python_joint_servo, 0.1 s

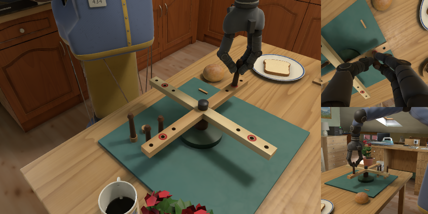R joints 122 -3 -107 95 -67 27 111, 662 256 185, 5 3 -100, 20 98 4, 0, tips 0 -13 177, 15 10 178, -15 9 178. Torso joints 512. Camera 1164 -199 577, -70 28 -65, 39 92 -2
arm.servo_j([2.133, -0.051, -1.862, 1.656, -1.173, 0.476, 1.940])
arm.gripper.move(0.000)
arm.move_thumb(0.000, -0.013, 0.177)
arm.move_index(0.015, 0.010, 0.178)
arm.move_middle(-0.015, 0.009, 0.178)
torso.move(0.512)

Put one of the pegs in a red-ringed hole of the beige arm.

arm.servo_j([2.128, -0.054, -1.865, 1.657, -1.172, 0.468, 1.942])
arm.move_thumb(0.000, -0.010, 0.176)
arm.move_index(0.015, 0.008, 0.177)
arm.move_middle(-0.015, 0.006, 0.177)
